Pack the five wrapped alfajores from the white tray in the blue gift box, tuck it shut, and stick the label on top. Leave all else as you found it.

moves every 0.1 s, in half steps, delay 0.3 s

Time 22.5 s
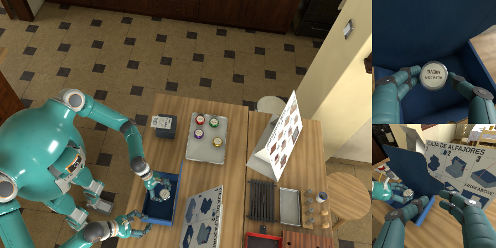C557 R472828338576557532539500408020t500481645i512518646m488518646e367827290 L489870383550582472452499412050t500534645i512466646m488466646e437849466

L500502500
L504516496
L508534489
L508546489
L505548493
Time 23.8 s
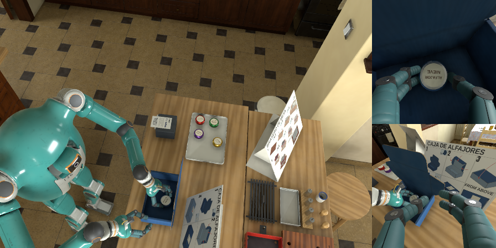C557 R472828338576557532539500408020t500481645i512518646m488518646e367827290 L490888381550582472452500412050t500534645i512466646m488466646e433854465

Lt500503500i500496500m500496500
Li500498500m500496500
Lm500496500
Lm500496500
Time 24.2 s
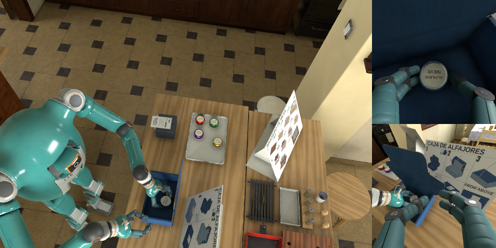C557 R472829338576557532539500408020t500481645i512518646m488518646e367827290 L490889381550582472452500413055t500537645i512464646m488465646e432854465

hold
Lm500497501
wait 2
L501482502
L501458506500498500500
L502432521499494498500m500501500
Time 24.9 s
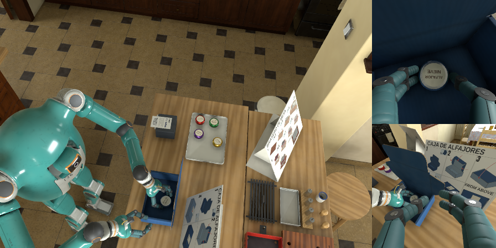C557 R471829338576557532539500408020t500481645i512518646m488518646e367828290 L490889381550582472452500412060t500539645i512462646m488461646e432854465

L503418541500492500500t500505500i500495500m500497500e520480523
L505422564501492502500t500506500i500494500e520478541
L510436582501492502500e514482556
L513456594501492502500e502488568
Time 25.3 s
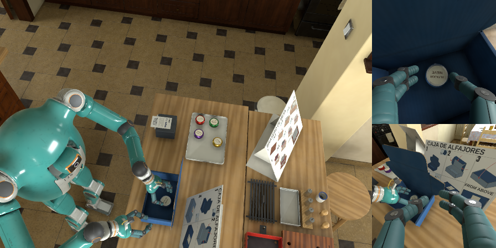C557 R472829338576557532539500408020t500481645i512518646m488518646e367827290 L490878384551582473454500411061t500539645i512462646m488460647e434852466

L517468601501494502500e494488574
L520476604501494502500e490488579
L523486605501494502500e485488579
L529496604500492500500e479488575
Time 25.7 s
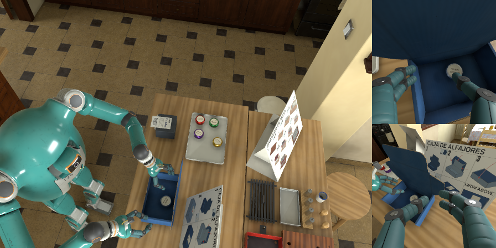C557 R472829338575557532539500408020t500481645i512518646m488518646e367828290 L493866402552582476459499409070t500544645i512457646m488457647e437849477

L537498602500492500500e476486570
L546504598498490501500e480484559
L554508591498488501500
L563510587499486498500
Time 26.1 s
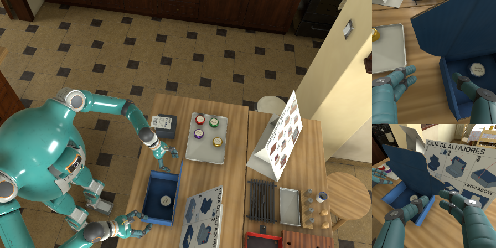C557 R472828338576557532539500408020t500481645i512518646m488518646e367828290 L498863425552582479464499407070t500545645i512457646m488457647e434846494

L569510582498486496500
L574512577498484496500
L578514575500480496500
L577514574500476496500e514484497
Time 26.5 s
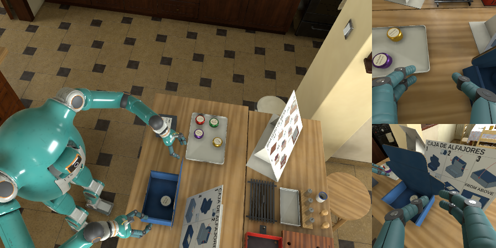C557 R472829338575557532539500408020t500481645i512518646m488518646e367828290 L509864442554582482471498404070t500545645i512457646m488457647e430843505

L575512575502476495500e518482496
L574508577502474495500e520482490
L569508582503472496500e524484486
L567504585504470496500e526480485
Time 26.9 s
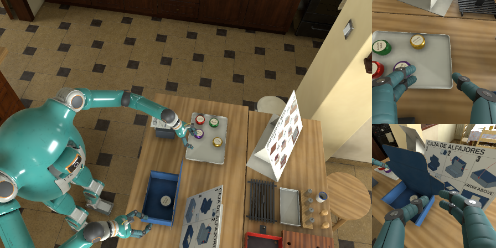C557 R472828338576557532539500408020t500481645i512518646m488518646e367827290 L527867461558581490487497401070t500545645i512457646m488457647e431841506

L565506586504468496500
L563502587504468496500
L558506585507468496500
L553508581507470496500
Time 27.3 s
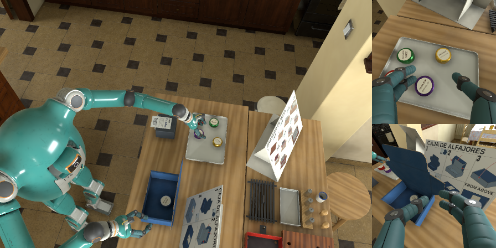C557 R472829338575557532539500408020t500481645i512518646m488518646e367828290 L542869480561579505508500400070t500545645i512457646m488457647e436836503

L546510571504474496500
L531512549503482496500
L516514528504490498500
L509510513504494498500
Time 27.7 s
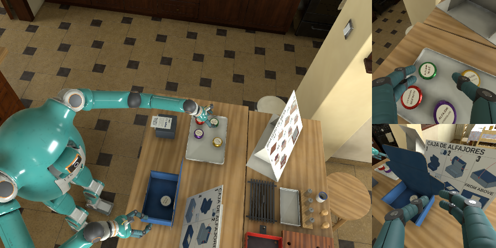C557 R472829338576557532539500408020t500481645i512518646m488518646e367827290 L552870496560578519527503404070t500545645i512457646m488457647e444830497

L505504506
hold
hold
hold
